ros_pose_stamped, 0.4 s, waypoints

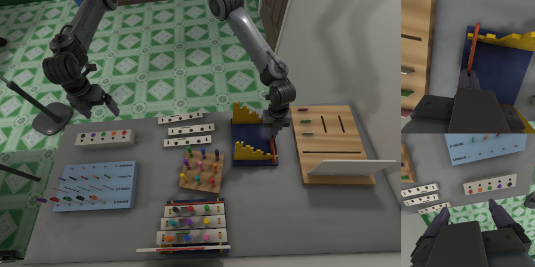R 259 -251 253, 0 0 -100, 0 -100 0, 94. L 300 372 55, 25 -2 -97, -6 -100 0, 5. Base. Camera 684 143 838, -47 -7 -88, 3 99 -10
right_pose: {position: {x: 0.2593, y: -0.2507, z: 0.2532}, orientation: {x: 1.000, y: 0.001, z: 0.001, w: 0.002}}
right_gripper: {position: 0.0940}
left_pose: {position: {x: 0.2997, y: 0.3717, z: 0.0547}, orientation: {x: 0.991, y: -0.032, z: 0.128, w: 0.006}}
left_gripper: {position: 0.0050}
base: {forward: 0.0000, left: 0.0000, turn_left: 0.000}

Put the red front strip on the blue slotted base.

right_pose: {position: {x: 0.2594, y: -0.2507, z: 0.2532}, orientation: {x: 1.000, y: 0.001, z: 0.001, w: 0.002}}
left_pose: {position: {x: 0.3000, y: 0.3718, z: 0.0526}, orientation: {x: 0.991, y: -0.031, z: 0.128, w: 0.006}}
left_gripper: {position: 0.0240}
base: {forward: -0.0002, left: 0.0000, turn_left: 0.000}
